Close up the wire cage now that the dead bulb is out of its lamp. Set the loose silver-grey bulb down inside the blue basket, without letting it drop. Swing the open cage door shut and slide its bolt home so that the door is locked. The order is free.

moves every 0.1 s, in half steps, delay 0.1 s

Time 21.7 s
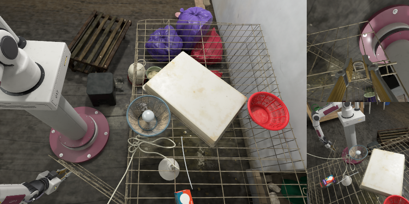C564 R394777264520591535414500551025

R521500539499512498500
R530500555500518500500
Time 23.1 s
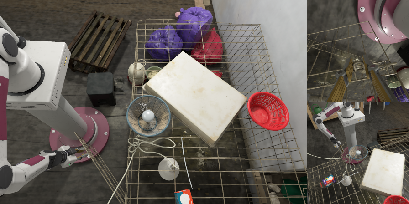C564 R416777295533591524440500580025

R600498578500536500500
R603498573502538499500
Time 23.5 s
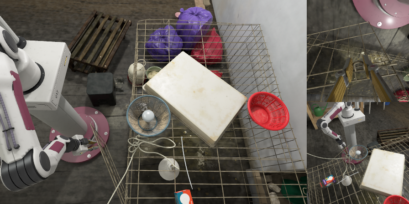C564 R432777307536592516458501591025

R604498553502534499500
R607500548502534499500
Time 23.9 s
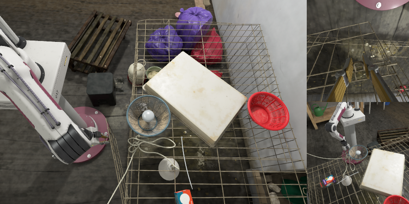C564 R449777315539592509476501597025

R619500534502536499500
R612500527500534497500
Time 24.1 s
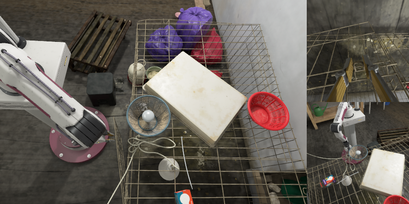C564 R458777318539592505485500599025

R597500520500528497500
R572498514500520497500
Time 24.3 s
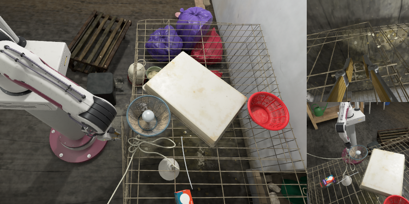C564 R467777320540592502495501600025

R552498509502514499500
R532498506
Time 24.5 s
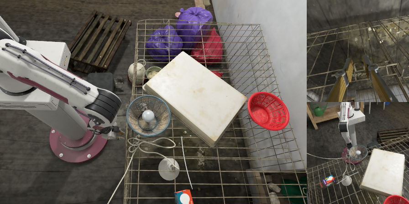C564 R471777320540591500499500600025

R517498503
R506498501500502500500
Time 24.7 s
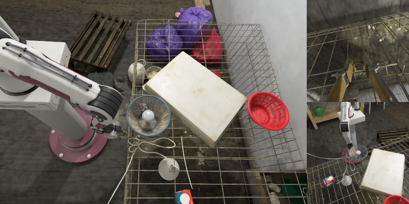C564 R473777321540592500501500600025

hold
hold
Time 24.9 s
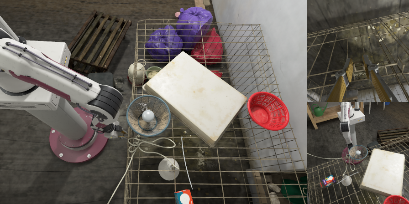C564 R473777321540592500501500600025

hold
R503498508
R503498518
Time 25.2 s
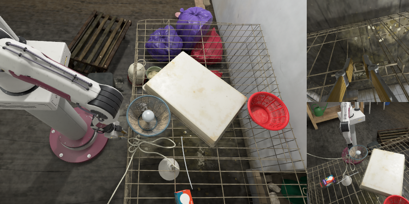C564 R473777321540592500501500600025

R503498525
R503498528
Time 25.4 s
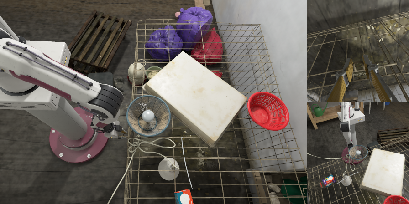C564 R473777322540592499501500600025

R503498528
R503498525
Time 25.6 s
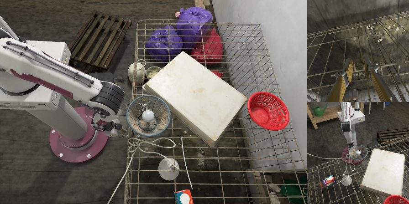C564 R473777324540592499501500600025

R503498518
hold
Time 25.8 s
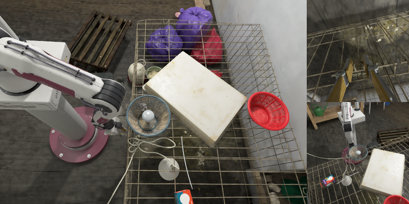C564 R473777327540592499502500600025

hold
hold
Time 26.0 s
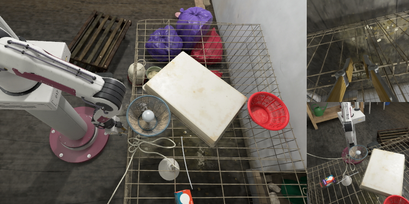C564 R473777327540592499502500600025

R502500503500498497540
R503500500500498497540
R502500499502498499540
